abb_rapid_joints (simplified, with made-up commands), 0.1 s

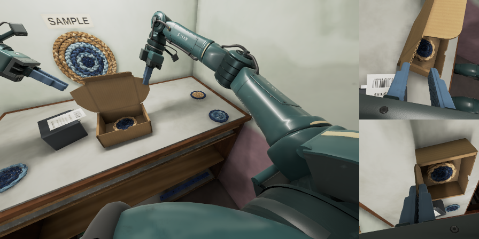R joints 97 21 -74 46 -73 95 -61, 612 -124 176, -1 46 -89, -100 -1 0, 2. L joints 105 21 -96 33 -40 97 -59, 603 144 217, -12 -66 -75, -96 -11 25, 30. Torso joints 240. Base. Camera 105 -37 395, 67 -33 -66, -44 -90 0
T_ROB_R: MoveAbsJ [96.7,20.9,-74.4,46.0,-73.4,94.9,-60.7], v10, fine, tool0;
T_ROB_R: g_MoveTo 2.3;
T_ROB_L: MoveAbsJ [105.0,21.1,-96.0,33.0,-39.7,97.5,-58.8], v10, fine, tool0;
T_ROB_L: g_MoveTo 30.4;
Set_torso [240.0];
Set_base [0.0,0.0,0.0];

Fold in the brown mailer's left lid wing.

T_ROB_R: MoveAbsJ [96.6,21.0,-74.3,46.1,-73.3,94.9,-60.8], v10, fine, tool0;
T_ROB_R: g_MoveTo 4.3;
T_ROB_L: MoveAbsJ [108.2,20.3,-100.8,34.8,-42.2,95.8,-64.4], v200, fine, tool0;
Set_base [0.1,0.0,0.0];
